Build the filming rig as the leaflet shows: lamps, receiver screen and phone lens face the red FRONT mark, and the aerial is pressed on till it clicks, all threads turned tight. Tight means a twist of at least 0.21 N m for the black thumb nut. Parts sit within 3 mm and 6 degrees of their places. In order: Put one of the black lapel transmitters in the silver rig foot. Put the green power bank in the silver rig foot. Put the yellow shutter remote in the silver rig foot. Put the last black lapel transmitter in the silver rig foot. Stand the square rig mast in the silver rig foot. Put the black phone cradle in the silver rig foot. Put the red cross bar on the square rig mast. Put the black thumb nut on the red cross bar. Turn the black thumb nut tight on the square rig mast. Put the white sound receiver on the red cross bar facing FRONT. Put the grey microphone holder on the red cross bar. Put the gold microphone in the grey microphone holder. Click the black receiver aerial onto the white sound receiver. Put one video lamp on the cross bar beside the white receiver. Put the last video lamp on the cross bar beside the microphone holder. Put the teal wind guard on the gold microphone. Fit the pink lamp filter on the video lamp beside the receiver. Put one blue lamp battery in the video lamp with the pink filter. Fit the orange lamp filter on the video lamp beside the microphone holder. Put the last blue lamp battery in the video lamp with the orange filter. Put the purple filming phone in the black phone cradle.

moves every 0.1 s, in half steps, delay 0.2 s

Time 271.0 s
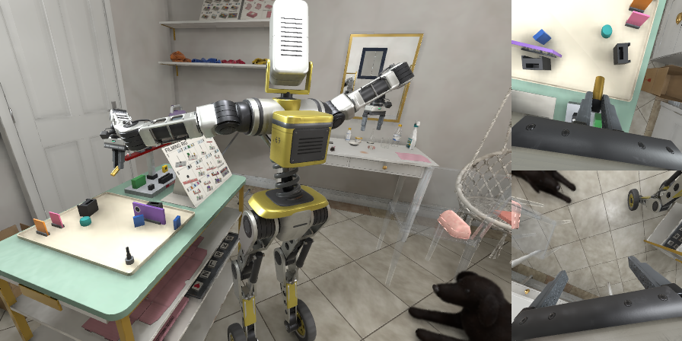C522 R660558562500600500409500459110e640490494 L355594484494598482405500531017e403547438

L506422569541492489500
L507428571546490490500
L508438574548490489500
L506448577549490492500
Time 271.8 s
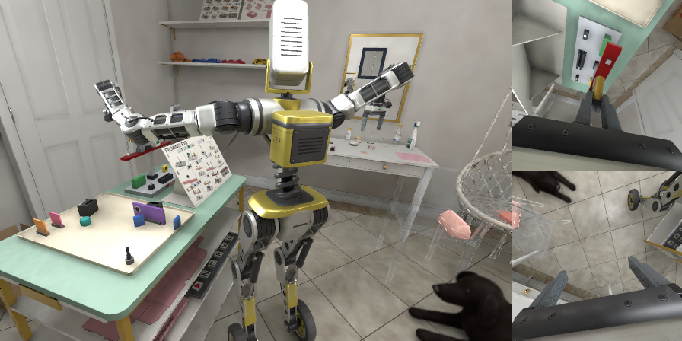C522 R660558562500600500409500459110e640490494 L358564516508587548401500516017e403544444

L502516532523494497500
L501528514510498499500
L500526504
L500516500
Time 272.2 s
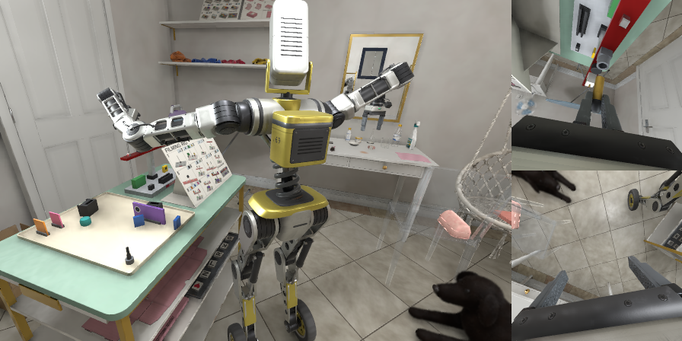C522 R660558562500600500409500459110e640490494 L359563528508571570401501511017e404550443

L500508500
L500506500500500500500
L500506500
hold
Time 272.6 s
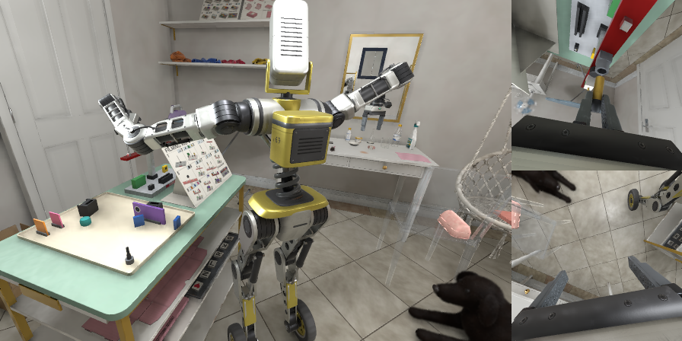C522 R660558562500600500409500459110e640490494 L359567529508570571401500511017e404552442

hold
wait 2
L499502497
L499506497
L498508499
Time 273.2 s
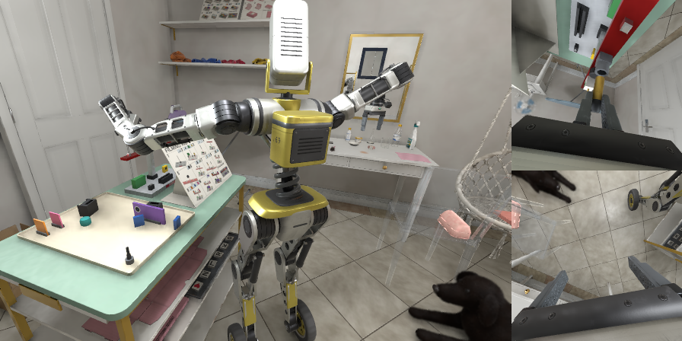C522 R660558562500600500409500459110e640490494 L359568529508570571401500511017e405552442

L500510500
L500512500
L500510500
L500510500
